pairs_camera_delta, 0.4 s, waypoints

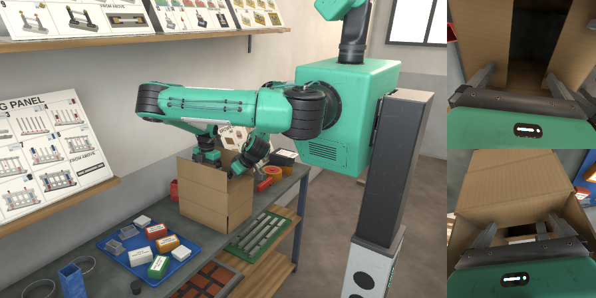R 30 123 1296, -46 62 64, -61 30 -73, 109. L -70 112 1320, -1 92 39, 79 25 -56, 110. Base. Camera 1619, 1 -92 -39

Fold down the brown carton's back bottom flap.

R: position x=+1 y=-3 z=-1 rotation rx=-0.1 ry=+0.1 rz=-0.2 | L: position x=+0 y=+8 z=+2 rotation rx=-0.2 ry=+0.1 rz=-0.2 | base forward=+0 left=+0 turn_left=+0.0
